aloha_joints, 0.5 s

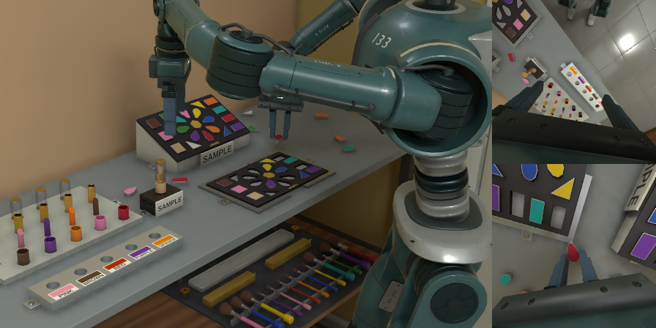R joints 15 98 -53 106 -92 50 -71, 287 -510 884, 1 0 -100, 99 -13 1, 23. L joints 102 14 -92 82 -78 92 -112, 481 17 1125, 0 0 -100, 0 100 0, 110. Torso joints 478. Base. Camera 283 1395 1672, 4 -91 -42, -100 -6 3
[1.783, 0.250, -1.611, 1.431, -1.369, 1.612, -1.959, 1.00, 0.253, 1.711, -0.931, 1.842, -1.613, 0.875, -1.233, 0.21, 0.478, 0.000, 0.000, 0.000]

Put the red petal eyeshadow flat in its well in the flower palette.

[1.783, 0.250, -1.611, 1.431, -1.369, 1.612, -1.959, 1.00, 0.249, 1.652, -0.895, 2.133, -1.878, 0.978, -0.465, 0.18, 0.478, 0.000, 0.000, 0.000]
